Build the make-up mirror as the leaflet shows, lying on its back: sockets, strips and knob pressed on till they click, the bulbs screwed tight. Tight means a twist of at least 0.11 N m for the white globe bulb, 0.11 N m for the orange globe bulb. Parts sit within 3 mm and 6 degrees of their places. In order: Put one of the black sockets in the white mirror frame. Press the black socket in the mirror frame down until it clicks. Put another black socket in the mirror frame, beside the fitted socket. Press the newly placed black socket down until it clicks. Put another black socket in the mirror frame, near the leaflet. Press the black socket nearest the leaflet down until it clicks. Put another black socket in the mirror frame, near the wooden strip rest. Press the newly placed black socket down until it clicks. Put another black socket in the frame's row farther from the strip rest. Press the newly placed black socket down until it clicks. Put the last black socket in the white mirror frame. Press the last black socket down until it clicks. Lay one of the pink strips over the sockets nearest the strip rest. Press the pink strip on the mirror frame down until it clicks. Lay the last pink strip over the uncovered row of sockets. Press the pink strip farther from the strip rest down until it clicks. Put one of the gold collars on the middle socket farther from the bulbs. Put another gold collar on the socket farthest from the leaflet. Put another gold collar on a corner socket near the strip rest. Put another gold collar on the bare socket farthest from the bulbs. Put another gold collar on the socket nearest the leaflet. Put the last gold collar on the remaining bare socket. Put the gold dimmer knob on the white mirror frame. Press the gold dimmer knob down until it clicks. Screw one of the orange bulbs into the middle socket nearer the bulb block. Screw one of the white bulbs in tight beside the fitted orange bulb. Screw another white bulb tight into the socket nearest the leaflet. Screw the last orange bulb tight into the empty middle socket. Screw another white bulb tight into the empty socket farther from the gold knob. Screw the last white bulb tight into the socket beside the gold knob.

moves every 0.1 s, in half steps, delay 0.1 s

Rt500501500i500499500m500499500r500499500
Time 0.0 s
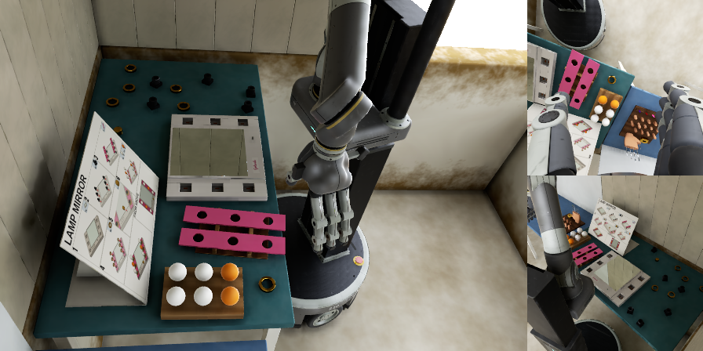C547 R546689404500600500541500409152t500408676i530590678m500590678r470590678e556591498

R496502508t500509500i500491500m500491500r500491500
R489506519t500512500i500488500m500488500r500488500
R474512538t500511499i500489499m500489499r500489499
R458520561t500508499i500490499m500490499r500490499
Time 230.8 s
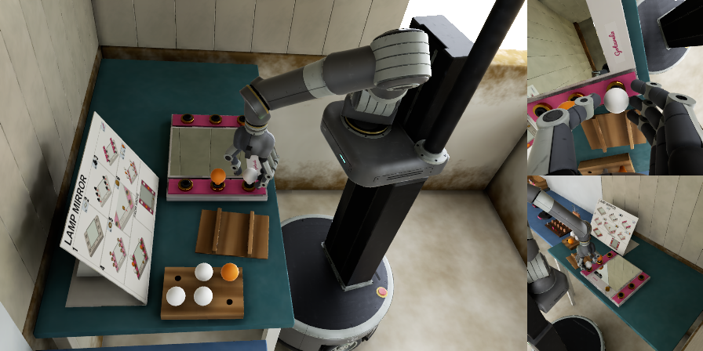C547 R516746480500600500599500484049t500463676i530534678m500535678r470534678e575613434

R500498498500390500500
R502500496500388500500
R502500498500388500500
R502500498500388500500
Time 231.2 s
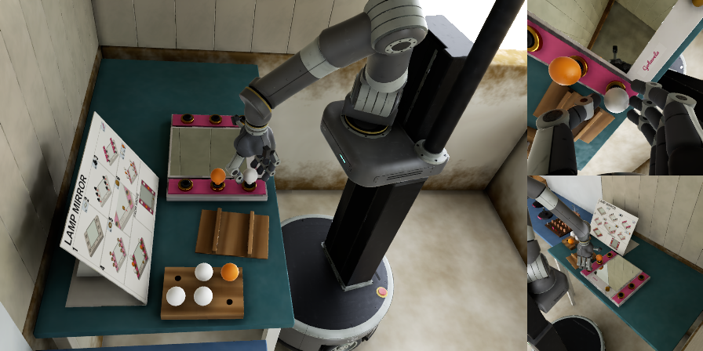C547 R516746479500600500576500566049t500463676i530534678m500535678r470534678e572602449

R502500500500390500500
R502500500500390500500
R502500500500388498500
R504500500500388498500
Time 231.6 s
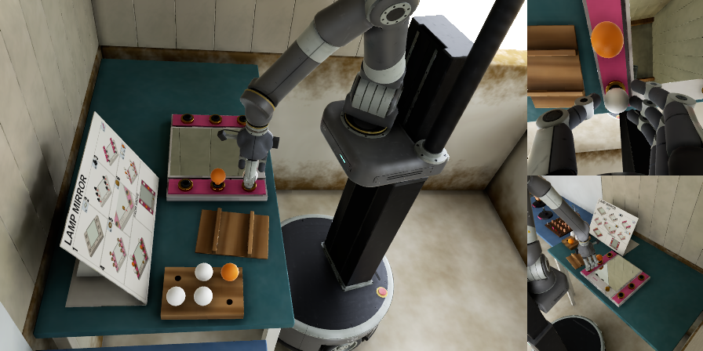C547 R517746479500600500499500600049t500463676i530534678m500535678r470534678e569595463

R502498500500390500500
R502498502500390500500
R502500502500390500500
R502500502500388500500
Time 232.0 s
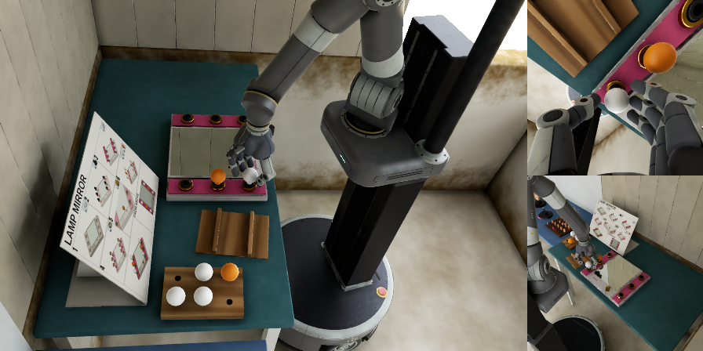C547 R517746480500600500423499563049t500463676i530534678m500535678r470534678e567592473

R502500502500390498500
R500500504500390498500
R498500502500390500500
R500500502500388500500
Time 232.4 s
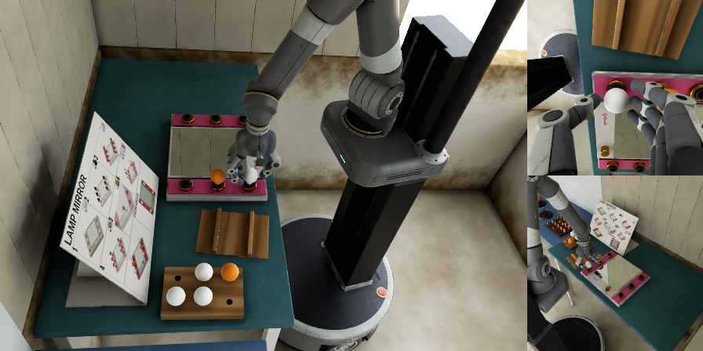C547 R517746480500600500402500482049t500463676i530534678m500535678r470534678e564590481

R500500502500388498500
R498500502500390498500
R498500502500390500500e495500518
R498500502498388500500
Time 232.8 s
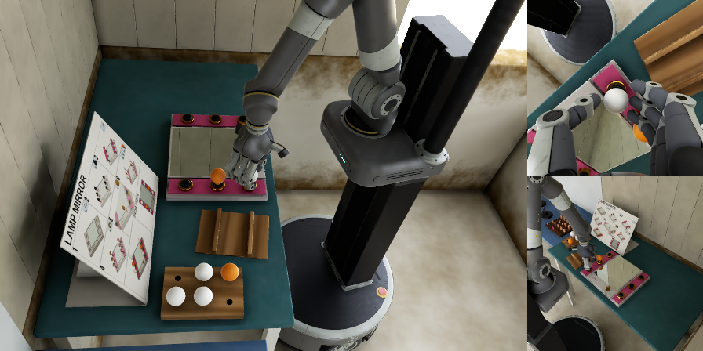C547 R517746480500600500450500413049t500463676i530534678m500535678r470534678e563590487

R498500500500388500500
R496500500500390500500
R498500500500390500500
R498500500500388500500
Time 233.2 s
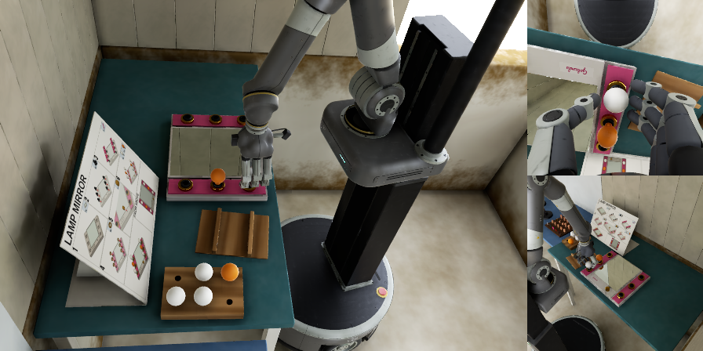C547 R516746480500600500534500406049t500463676i530534678m500535678r470534678e561590491

R498500498500388500500t500504500i500496500m500495500r500496500
R498500498500390500500i500495500r500495500
R500500498500396500500t500505500m500494500r500495500
R500498498500434500500t500500501i500501500m500498499r500501500e498500506
